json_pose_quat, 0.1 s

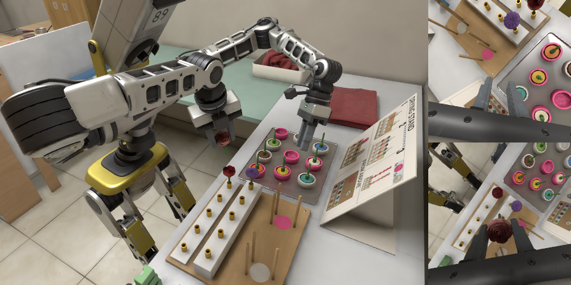R 322 38 1073, 0 27 -96, 57 79 22, 39. L 468 223 996, 0 -43 -90, -57 74 -36, 26. Base. Camera 655 -426 1489, -49 63 -60, 81 59 -4
{"right": {"position": [0.322, 0.038, 1.073], "rotation": [0.043, -0.296, -0.945, -0.130], "gripper": 0.039}, "left": {"position": [0.468, 0.223, 0.996], "rotation": [0.067, 0.288, -0.931, 0.212], "gripper": 0.026}, "base": [0.000, 0.000, 0.000]}

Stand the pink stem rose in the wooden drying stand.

{"right": {"position": [0.310, 0.041, 1.065], "rotation": [0.019, -0.296, -0.953, -0.056], "gripper": 0.033}, "left": {"position": [0.474, 0.240, 0.985], "rotation": [0.045, 0.292, -0.944, 0.145]}}
